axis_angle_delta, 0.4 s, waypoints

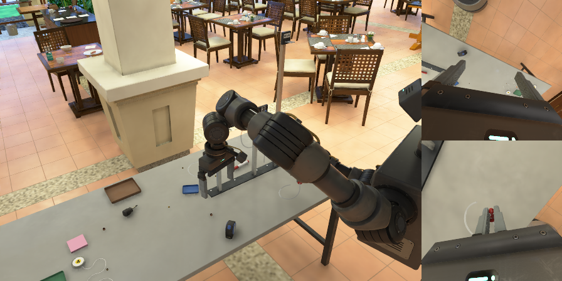R 584 -293 79, 20 -30 -93, -84 -54 -1, 11. L 509 405 522, 0 0 -100, 0 100 0, 110. Base. Camera -63 988 1194, 61 -60 -53, -72 -69 -4

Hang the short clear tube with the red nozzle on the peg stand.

right position: 2.4 2.8 8.8; rotation: -0.55 -0.49 0.68 26.9; gripper: 0.0
left position: 0.0 0.0 0.0
base: 0.0 0.0 0.0
